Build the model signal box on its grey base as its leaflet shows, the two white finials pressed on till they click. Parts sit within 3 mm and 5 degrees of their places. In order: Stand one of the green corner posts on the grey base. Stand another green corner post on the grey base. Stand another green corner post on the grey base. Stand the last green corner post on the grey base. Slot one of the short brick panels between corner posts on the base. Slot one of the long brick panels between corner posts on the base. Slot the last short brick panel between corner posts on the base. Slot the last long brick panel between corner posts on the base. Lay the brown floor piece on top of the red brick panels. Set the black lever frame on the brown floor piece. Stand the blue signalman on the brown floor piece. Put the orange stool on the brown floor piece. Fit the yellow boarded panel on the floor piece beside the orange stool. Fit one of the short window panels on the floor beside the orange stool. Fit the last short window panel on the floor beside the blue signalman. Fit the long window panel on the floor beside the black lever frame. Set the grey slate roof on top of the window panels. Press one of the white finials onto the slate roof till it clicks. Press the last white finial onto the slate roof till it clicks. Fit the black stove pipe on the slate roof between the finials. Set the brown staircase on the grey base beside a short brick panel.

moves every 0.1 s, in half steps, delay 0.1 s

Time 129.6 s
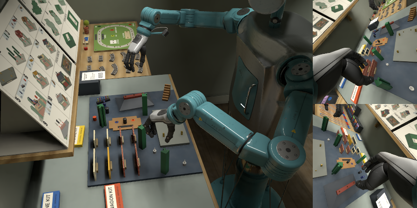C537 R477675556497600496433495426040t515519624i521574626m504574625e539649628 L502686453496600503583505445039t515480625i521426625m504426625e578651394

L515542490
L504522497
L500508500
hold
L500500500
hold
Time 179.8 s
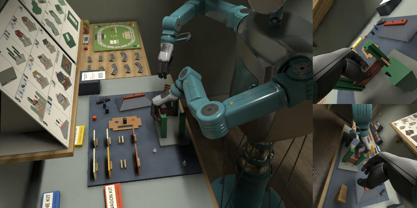C537 R509688560498600496463495407025t515527624i521567625m504567625e557637644 L502710512496600494600504508005t516465624i521444625m504445626e542659444

L493444496t500505500i500494500m500493500
L483438489t500503500i500496500m500495500e491462491
L459456471502498501500t500506501i500493500m500492500e496468478
L431482455505494503500t500503501e503482468
L414504444507494504500e508494468
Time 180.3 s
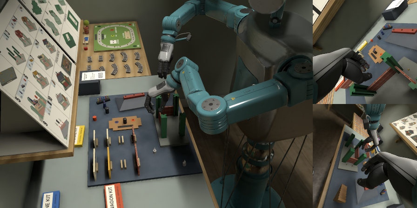C537 R509688560498600496463495407025t515527624i521567625m504567625e557637644 L496699508495600495599505509017t515470624i521438625m504438625e541653442

L411512442504494505500
L420524446504494505500
L433532456504496505500
L459538471503498504500
L484536487
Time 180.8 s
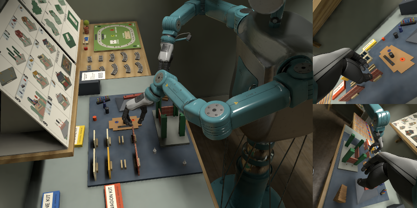C537 R509688560498600496463495407025t515527624i521567625m504567625e557637644 L476704495493600499599507514021t515471625i521435625m504435626e543654436

L498522499
hold
L500502500
hold
hold
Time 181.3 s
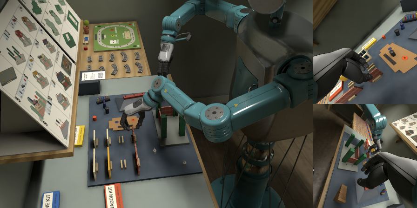C537 R509688560498600496463495407025t515527624i521567625m504567625e557637644 L475708494492600499599508514021t515471625i521435625m504435626e544656437

hold
L500520500
L503538499t500495500i500502500m500503500
L502536501t500493500i500505500m500506500e503510504
L500516500
L500504500t500494500i500505500m500506500
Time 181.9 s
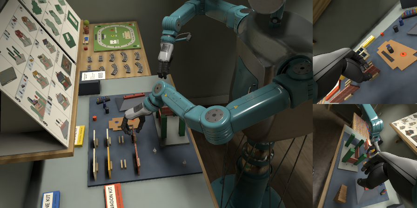C537 R509688560498600496463495407025t515527624i521567625m504567625e557637644 L475714494492600499599508514013t515467625i521438625m504439626e544658437

Lt500495500i500505500m500506500
Lt500495500i500505500m500506500
Lt500494500i500505500m500506500
Lt500499499i500505500m500501499
Lt500494498i500502499m500503498
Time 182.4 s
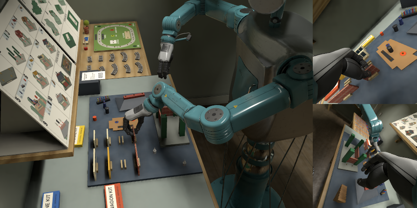C537 R509688560498600496463495407025t515527624i521567625m504567625e557637644 L475714494492600499599508514003t515462626i521444626m504445627e544658437

Lt501488495i499505497m500504497
L500496500t501481493i499508496m500506497
L500476500i499510496
L500450500500502500500m501507497
L511426501500512500500
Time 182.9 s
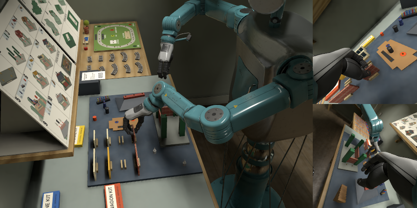C537 R509688560498600496463495407025t515527624i521567625m504567625e557637644 L475712494492600499599508514000t515460624i521445625m504445626e544658437

L522416500500524500500
L531424501500532500500
L533440502501536498500e512464456
L533454502499538497500e513468457
L533462502498540499500e516476461
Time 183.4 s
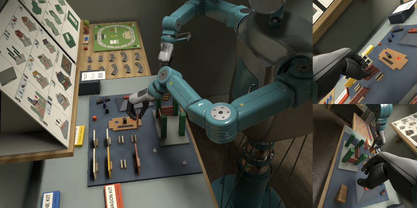C537 R509688560498600496463495407025t515527624i521567625m504567625e557637644 L481694494492600501599508493000t515460624i521445625m505445626e545649428

L535470503500540500500e518482462
L535470503500538500500
L535474503501538498500
L533476502501538498500
L534480500500538500500
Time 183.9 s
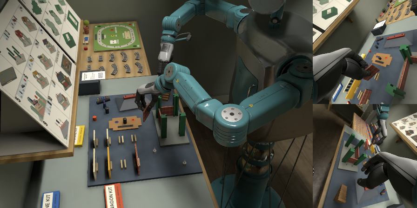C537 R509688560498600496463495407025t515527624i521567625m504567625e557637644 L490685495493600503591508458000t515460624i521445625m505445626e550643418

L533482502500538500500
L533484502501538498500
L533486502501538498500
L535488503500540500500
L535488503500540500500
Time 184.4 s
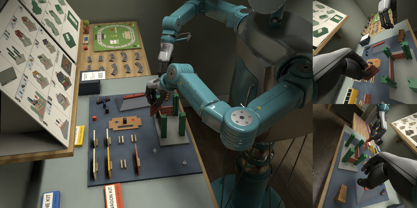C537 R509688560498600496463495407025t515527624i521567625m504567625e557637645 L500680495495600506568508427000t515460624i521445625m505445626e554641412

L533490502500538500500
L533494502500538500500
L535498503500538500500
L534500500500538500500
L533504502498538499500e500500500
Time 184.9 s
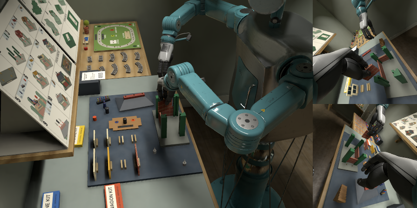C537 R509688560498600496463495407025t515527624i521567625m504567625e557637644 L508678496496600507542508409000t515460624i521445625m505445626e556642410

L530510502499536497500
L522520500501528498500
L513528500500516500500
L507522499500508500500
hold
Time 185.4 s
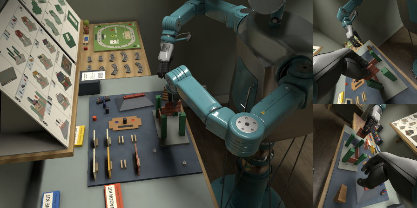C537 R509688560498600496463495407025t515527624i521567625m504567625e557637645 L515682496499600508516508402000t515460624i521445625m505445626e556645410

hold
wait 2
Lt502483494
hold
hold
L500500500499502502500
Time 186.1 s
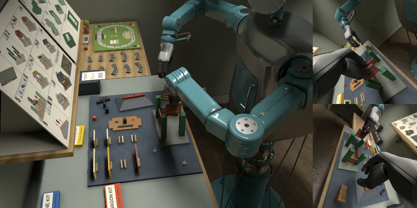C537 R509688560498600496463495407025t515527624i521567625m504567625e557637644 L515683496499600508514508401000t516460625i521445625m505445626e557645410

L500500500497504501500
L499502502497504501500
L499504502497504501500
L500508500
L500512500
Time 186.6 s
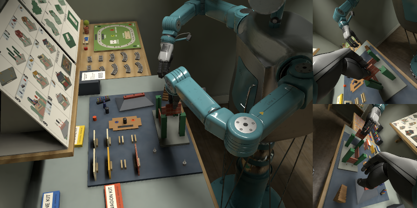C537 R509688560498600496463495407025t515527624i521567625m504567625e557637644 L515683496498600506512507401000t516460625i521445625m505445626e556645411

L500516500
L500514500
L500508500
hold
hold
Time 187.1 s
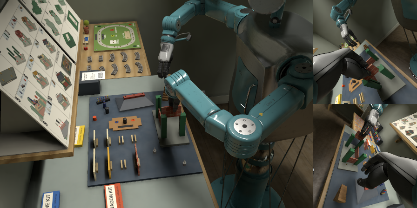C537 R509688560498600496463495407025t515527624i521567625m504567625e557637644 L515687496498600506511506401000t516460625i521445625m505445626e556647411

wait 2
L500524500500502500500
L500548500500504500500
L500566500
L500570500
L500572500e507530504
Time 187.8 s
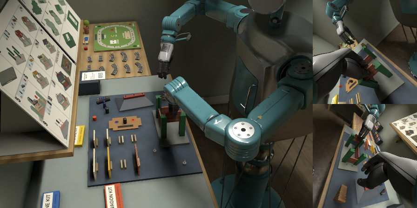C537 R509688560498600496463495407025t515527624i521567625m504567625e557637644 L515695496499600506509506401000t516460625i521445625m505445626e557651411

L500570500e507526504
L500556500
L500538500
L500518500
hold
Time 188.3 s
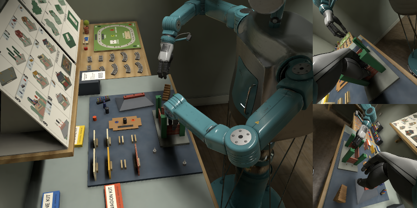C537 R509688560498600496463495407025t515527624i521567625m504567625e557637644 L515711496499600506509506401000t516460625i521445625m505445626e558658413

hold
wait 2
Lt501492497i500505498m500503498
Lt500501500i500501500m500501500
L500500500i500499500m500499500
L500496500t500501500i500498500m500498500
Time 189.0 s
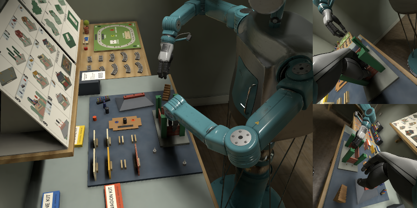C537 R509688560498600496463495407025t515527624i521567625m504567625e557637644 L515711496498600506509506401002t516462625i521444625m505445626e558658413

L500480500t500501500i500497500m500497500
L498456499t500502500i500497500m500497500
L496426498500498500500t500507500i500494500m500494500
L494404494500492500500t500506500i500496500
L487400486500482500500e501448480
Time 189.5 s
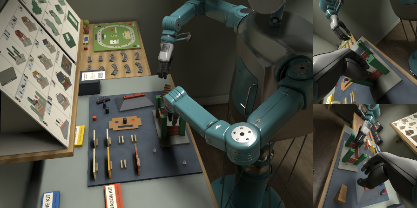C537 R509688560498600496463495407025t515527624i521567625m504567625e557637644 L515700496498600506511506401012t516466625i521439625m505439626e558654412

L480410478501472498500m500499500e504448480
L476434474501466498500t500503500i500498500m500498500
L472458472500462500500
L470476471500460500500
L470486471502462501500
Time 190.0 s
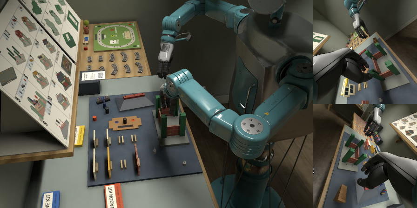C537 R509688560498600496463495407025t515527624i521567625m504567625e557637645 L508681489497600505542506409020t515471625i521436625m505436626e560642406

L470496471502462501500
L472502472500462500500
L472508472500462500500
L471512469500460500500
L471516469500460500500
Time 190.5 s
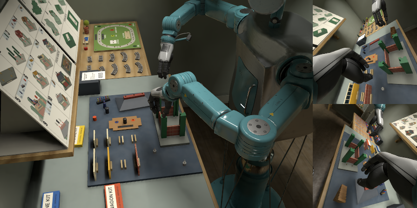C537 R509688560498600496463495407025t515527624i521567625m504567625e557637645 L500682481495600505571507430021t515471625i521436625m505436626e562642404

L472520472500462500500
L472522472500462500500
L470524471500462500500e499504502
L470526471499462502500
L472528472499462502500
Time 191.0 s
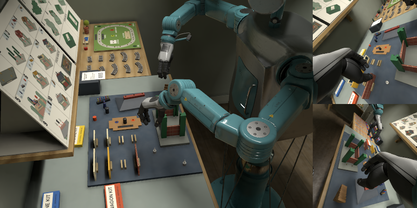C537 R509688560498600496463495407025t515527624i521567625m504567625e557637644 L492688473494600503591507458021t515471625i521436625m505436626e562644404

L472532472500460500500
L470534471500460500500
L470538471500462500500
L472540472500462500500
L472544472499462502500
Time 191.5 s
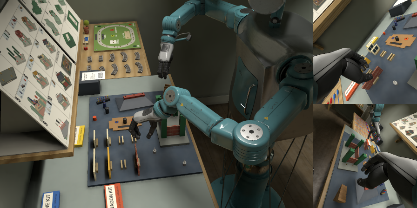C537 R509688560498600496463495407025t515527624i521567625m504567625e557637644 L485696466493600501599507489021t515471625i521436625m505436626e561648406

L473548474499464502500
L479546480500472500500
L487540486500482500500
L495524493500490500500
hold
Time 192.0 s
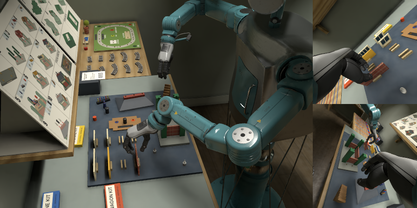C537 R509688560498600496463495407025t515527624i521567625m504567625e557637644 L480708461493600499599507515021t515471625i521436625m505435626e558655411

L500502500
Le499492497
hold
L500498500
hold
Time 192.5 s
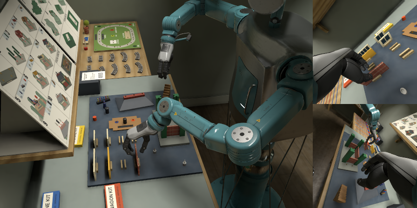C537 R509688560498600496463495407025t515527624i521567625m504567625e557637644 L480708461493600499599507515021t515471625i521436625m505435626e558654411

hold
L499522502
L497540501500502500500t500495500i500503500m500504500
L499536502t500493500i500505500m500506500
L500516500t500493500i500505500
L500504500t500493500i500506500m500506500
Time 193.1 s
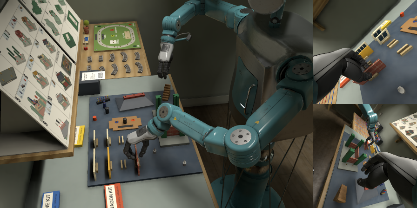C537 R509688560498600496463495407025t515527624i521567625m504567625e557637645 L480714461493600499599507515011t515466625i521440626m505440626e558658412

Lt500494500i500506500m500506500
Lt500494500i500506500m500506500
Lt500497499i500506499m500502499
Lt500494498i500503499m500502498
Lt501487495i499505497m500504497
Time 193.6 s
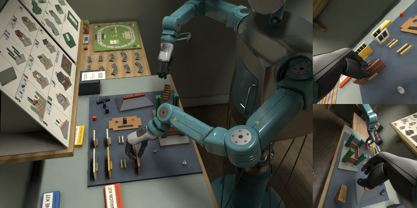C537 R509688560498600496463495407025t515527624i521567625m504567625e557637645 L480714461493600499599507515003t515463625i522445626m505445626e558658412

Lt501481493i499508496m500506497
L500496500t501481493i499510496
L500478500t501483494
L502454501m500507497
L508428511i499511496
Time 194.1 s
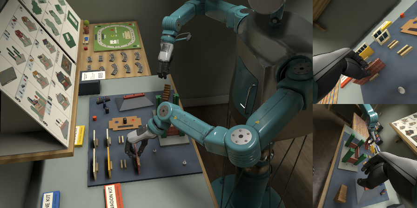C537 R509688560498600496463495407025t515527624i521567625m504567625e557637645 L480710461493600499599507515000t515460625i522445625m504445625e558656411

L517412523
L530412538e488462501
L542422554500500500500e482464509
L549436566e476472519
L555448572e473480529
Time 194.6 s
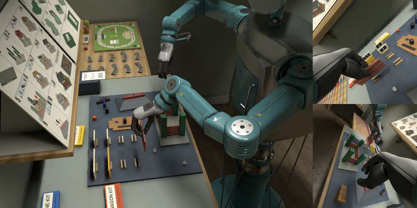C537 R509688560498600496463495407025t515527624i521567625m504567625e557637644 L487690470492600499599508515000t515460625i522445625m504445625e556648412

L558456578e469484538
L562464580500500500500e466488548
L561474582e464494556
L563478583e463492562
L564484584e462480568
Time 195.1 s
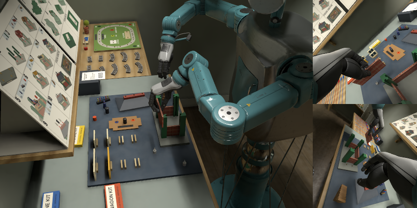C537 R509688560498600496463495407025t515527624i521567625m504567625e557637644 L503680491492600499599508515000t515460625i522445625m504445625e548645422

L564490584e463456573
L563498583e467440575
L559508576e474438579
L544520557e483454561
L527524535e492472541
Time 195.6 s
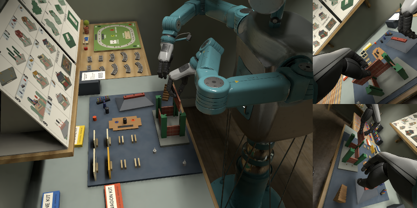C537 R509688560498600496463495407025t515527624i521567625m504567625e557637644 L519680512492600499599508515000t515460625i522445625m504445625e539634442

L512518515e497488519
hold
hold
hold
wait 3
L501500498502504501500
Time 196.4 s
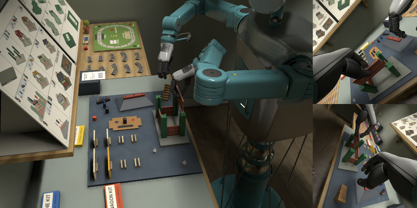C537 R509688560498600496463495407025t515527624i521567625m504567625e557637644 L522683515492600499599508515000t515460625i522445625m504445625e538630447

L501500498502506501500
L500502496503506499500
L499502497504506500500
L501508498
L501512498500502500500
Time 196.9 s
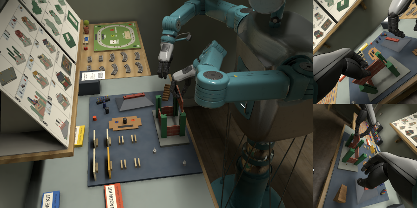C537 R509688560498600496463495407025t515527624i521567625m504567625e557637644 L521683514492600502599508510000t515460625i522445625m504445625e538630444

L500514500
L500512500
L500508500
hold
hold
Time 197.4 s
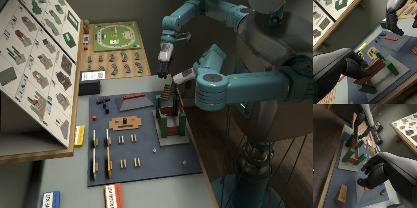C537 R509688560498600496463495407025t515527624i521567625m504567625e557637644 L522686514492600502599508510000t515460625i522445626m504445625e538632444

hold
hold
L501524503
L501548503498498499500m501506498
L501566503496498498500
L499570502e499536511
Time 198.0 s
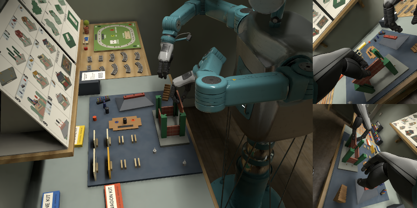C537 R509688560498600496463495407025t515527624i521567625m504567625e557637644 L522693515493600501599507510000t515460625i522445626m504445626e538638446

L500574500e501536507
L500570500e503536508
L500556500e503530504
L500538500
L501520498
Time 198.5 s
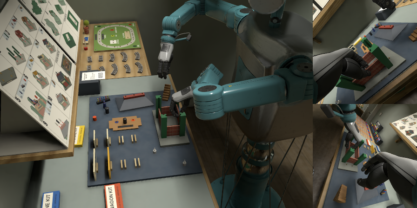C537 R509688560498600496463495407025t515527624i521567625m504567625e557637644 L522710515493600500599507510000t515460625i522445625m505445626e538646447

hold
hold
hold
hold
R491494486500508500500 L500500500t501491497i499506498m500503499
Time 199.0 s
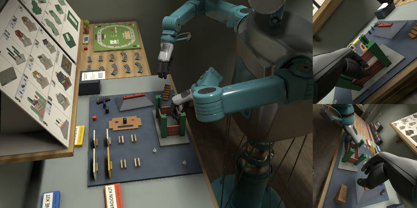C537 R509688560498600496463495407025t515527624i521567625m504567625e557637644 L522711515493600500599507510000t515460625i522445625m505445626e538646447

R482486470500516500500t501498500i500503500m500503500 L500498500t499500500i500501500m500501500
R468488454499526502500e458490473 Lt500501500i500499500m500499500
R460496443499534502500e445494459 L500496500t500501500i500498500m500498500
R458504437500536500500 L500476500t500501500i500498500m500497500
R458508435500536500500 L499452497t500502500i500497500m500497500
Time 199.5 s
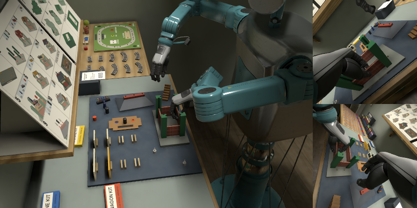C537 R502686550497600496445495417030t515525624i521570625m504569625e548636639 L522710515493600500599507510005t515463625i522443626m505443626e538646447

R457510436499538502500 L497426485500508500500t500507499i500494499m500494499e501450469
R457512436499538502500 L492408469500518500500t500501499i500499499m500500499e509432448
R458514437499538502500 L488412451500528500500t500505500i500495500m500496500e523432413
R459518436500536500500 L484432437500536500500t500507500i500494500m500494500e541444393
R459522436500536500500 L483450430500540500500
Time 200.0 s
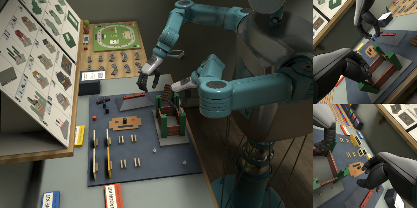C537 R489690531496600497418495442030t515525624i521570625m504569625e530639618 L519689505493600501599507492016t515469625i522437625m505437626e543630430

R459526440499534502500 L481462429498540499500
R470528455499526502500 L481472429498540499500
R483530473500516500500 L481480429498540499500
R492520489500508500500 L483486430498542499500
L483490430499542497500
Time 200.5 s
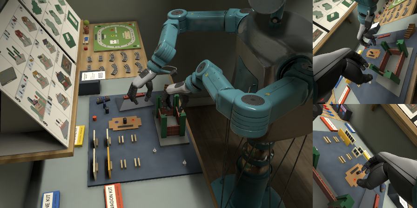C537 R482696521496600498408495460030t515525624i521570625m504569625e524644603 L515682486495600503590506456025t515473624i522433625m505433626e561626405

L481494429500540500500
L481500429500540500500
L483510430498540499500
L483518434498538499500
L487530452499530502500e517512489
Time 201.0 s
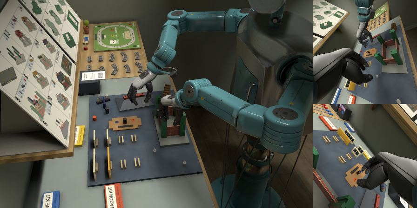C537 R482696521495600498408495460030t515525624i521570625m504569625e524644604 L510682470497600504571505430025t515473624i522433625m505433626e573627395

L493534471499518502500
L496524486
L500510496500502500500
L500502500500502500500
hold
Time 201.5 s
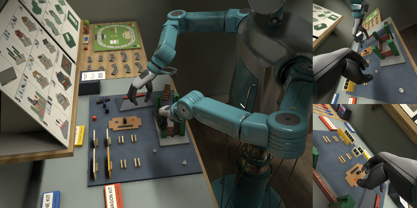C537 R482696521495600498408495460030t515525624i521570625m504569625e524644604 L509688464496600505562506422025t515473624i522433625m505433626e576630394

hold
hold
B504500500
B516500500
B531500500
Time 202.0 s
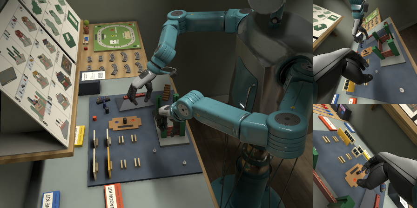C537 R481696521495600498408495460030t515525624i521570625m504569625e523644604 L508688464496600504562506422025t515473624i522433625m505433626e575630394

B539500500
B537500500
B525500499
hold
hold
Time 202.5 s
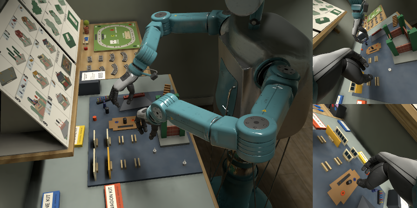C537 R463697519496600498408495460030t515525624i521570625m504569625e506644601 L490688462497600505562506422025t515473624i522433625m505433626e558630391

hold
hold
hold
hold
hold
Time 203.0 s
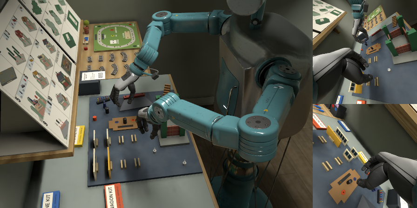C537 R465696519495600498408495460030t515525624i521570625m504569625e506644601 L491688462496600504562506422025t515473624i522433625m505433626e558630391

R500518500
R498538499
R498558499
R496566498
R498558499
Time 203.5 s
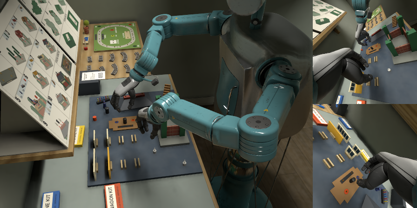C537 R464705519495600498408495460030t515525624i521570625m504569625e507648601 L491688462496600504562506422025t515473624i522433625m505433626e558630391

R497542501
R499522502
R500508500
hold
hold
R502516501
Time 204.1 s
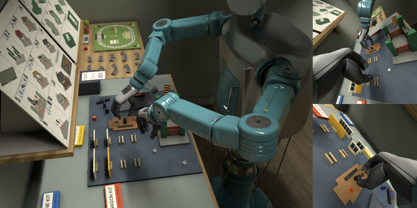C537 R464713519495600498408495460030t515525624i521570625m504569625e508654600 L491688462496600504562506422025t515473624i522433625m505433626e558630391

R503532499t500502500i500499500m500497500e502510496
R503530499t500504500i500497500m500495500
R500516500
R500506500t500503500i500497500m500495500
Rt500503500i500497500m500495500
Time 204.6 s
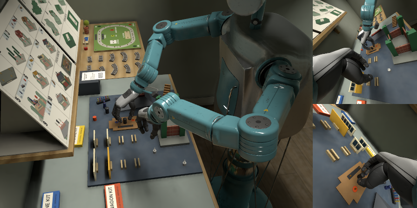C537 R464718519495600498408495460023t515528624i521567625m504565625e508656599 L491688462496600504562506422025t515473624i522433625m505433626e558630391

Ri500497500m500495500
Rt500503500i500497500m500495500
Ri500497500m500495500
Rt499503500i500497500m500495500
Rt499503501i500496501m500495500
